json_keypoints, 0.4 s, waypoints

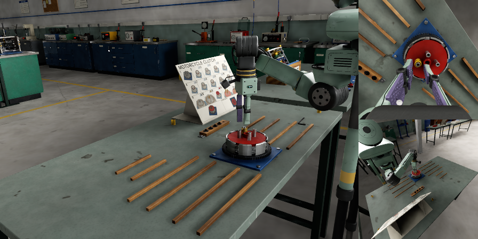R 422 286 127, 0 0 -100, -71 71 0, 26. Base. Camera -47 1216 468, 60 -73 -31, -78 -63 -4
{"arm": {"points": [422.6, 285.8, 247.5, 438.7, 269.7, 127.4, 405.9, 302.3, 127.5]}, "base": [0.0, 0.0, 0.000]}

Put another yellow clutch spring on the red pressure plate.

{"arm": {"points": [422.5, 285.8, 249.5, 438.6, 269.4, 129.4, 405.8, 302.0, 129.5]}, "base": [-0.2, -0.1, 0.000]}
